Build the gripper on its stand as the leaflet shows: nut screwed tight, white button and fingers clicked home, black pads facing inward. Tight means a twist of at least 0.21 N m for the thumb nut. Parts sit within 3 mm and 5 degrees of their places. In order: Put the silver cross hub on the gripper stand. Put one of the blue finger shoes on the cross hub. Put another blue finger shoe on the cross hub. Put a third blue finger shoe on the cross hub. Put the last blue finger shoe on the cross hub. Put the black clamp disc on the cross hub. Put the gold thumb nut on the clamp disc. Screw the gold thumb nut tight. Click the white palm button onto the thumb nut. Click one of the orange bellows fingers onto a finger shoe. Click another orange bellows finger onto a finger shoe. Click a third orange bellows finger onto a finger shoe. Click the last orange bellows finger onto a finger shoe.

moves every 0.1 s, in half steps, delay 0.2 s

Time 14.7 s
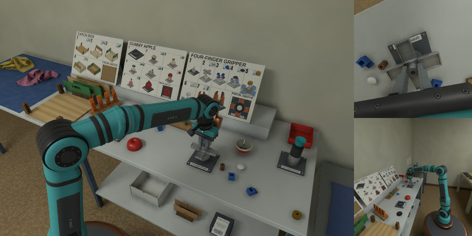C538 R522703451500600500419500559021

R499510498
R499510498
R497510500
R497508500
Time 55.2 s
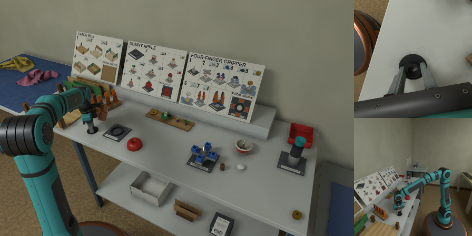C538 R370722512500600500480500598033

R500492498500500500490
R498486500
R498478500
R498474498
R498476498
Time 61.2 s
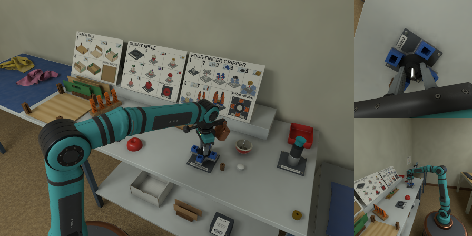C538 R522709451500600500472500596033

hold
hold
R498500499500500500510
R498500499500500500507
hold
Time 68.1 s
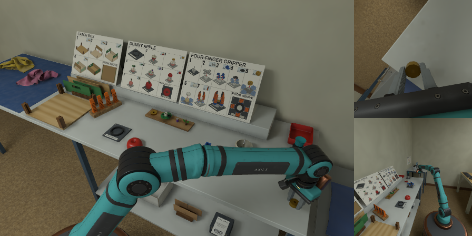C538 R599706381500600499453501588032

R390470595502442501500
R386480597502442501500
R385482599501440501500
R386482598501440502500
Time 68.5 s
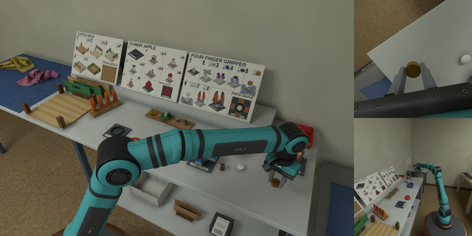C538 R582695396500600500428500569032

R387482601500440500500
R388484600500440500500
R386484600503440501500
R384484599503440501500
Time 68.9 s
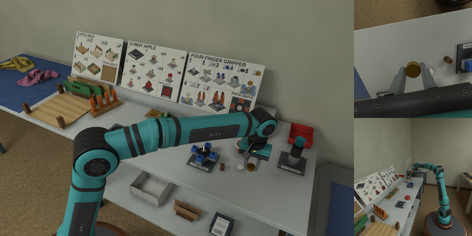C538 R563693414500600499408500538032

R386482600502440502500
R387482600502440502500
R388486599502442502500
R400500587502448502500
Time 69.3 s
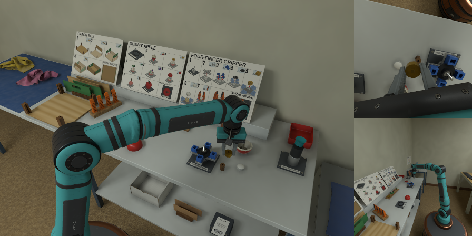C538 R543691432501600500400501503032

R415516574500456500500
R445532548500472500500
R471538525502486501500
R489526507
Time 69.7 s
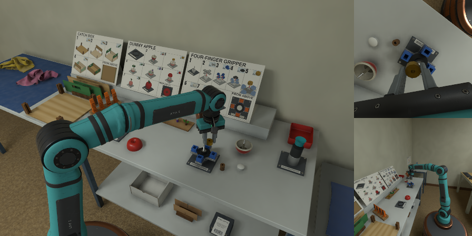C538 R525690448500600500405500470032

R496512499502498501500
hold
hold
hold
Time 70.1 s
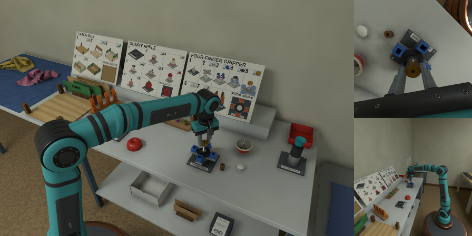C538 R522696451500600500407500464032

R500498500
R500504500
R500508500
R500508500
R498506499
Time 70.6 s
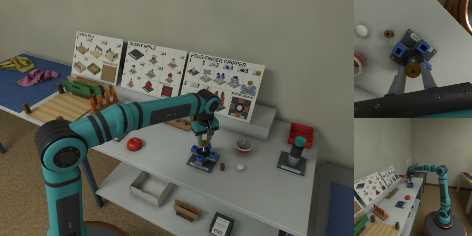C538 R522697451500600500407500464032

R498506499
R499508497
R499508497
R499510497
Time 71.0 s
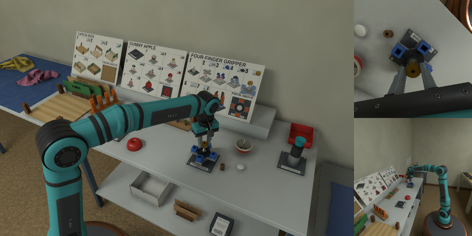C538 R522698451500600500407500464032

R498508499
R498508499
R498508499
R498510499
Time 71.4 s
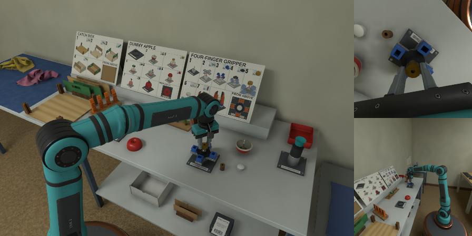C538 R522701451500600500407500464032

R498508499
R498508499
R498506499
R498506499
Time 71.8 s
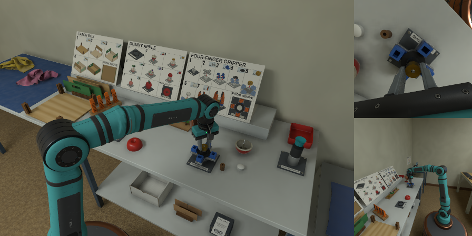C538 R522703451500600500407500464032

hold
R498500499
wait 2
R498500499500524500500
R498500499500552500500
R498502499500586500500
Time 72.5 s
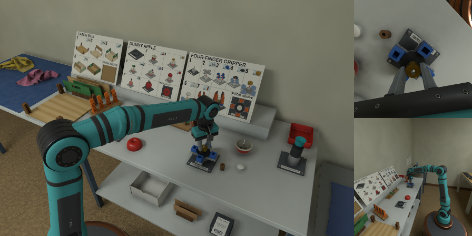C538 R522704451500600500407500464032

R498502500500608500500
R498502500500620500500
R498502500500624500500
R500502498500624500500
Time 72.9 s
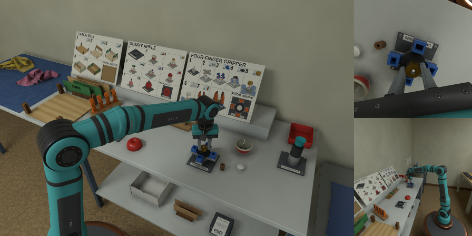C538 R522704451500600500400500506032

R499502498500626500500
R499502498500626500500
R499502499499626499500
R498502499498626499500
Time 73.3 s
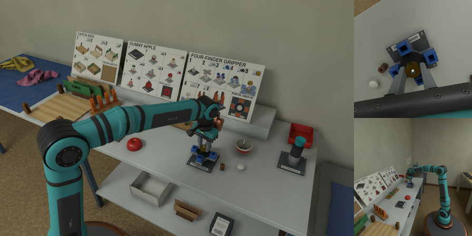C538 R522704451500600500431500572032

R498502499500626500500
R498502500500626500500
R498502500500624500500
R500502500500624500500
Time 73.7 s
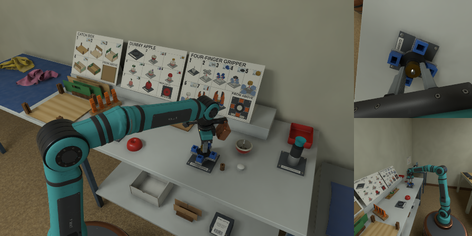C538 R522704451500600500501500600032

R499502498500624500500
R499502498500626500500
R499502499500626500500
R498502499500626500500
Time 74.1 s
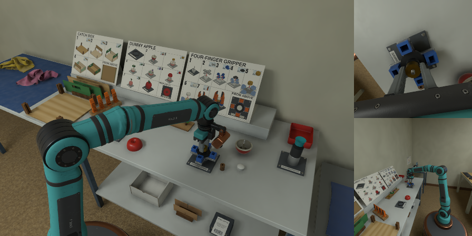C538 R522704451500600500569500572032

R498502499500626500500
R498502500500626500500
R498502500500622500500
R498502500500608500500
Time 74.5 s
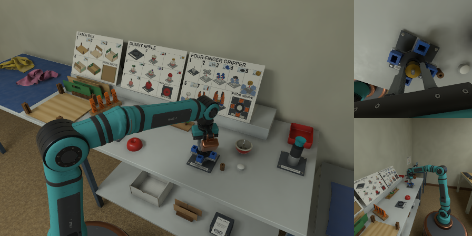C538 R522704451500600500600500505032

R499500498500586500500
R499500498500554500500
hold
hold
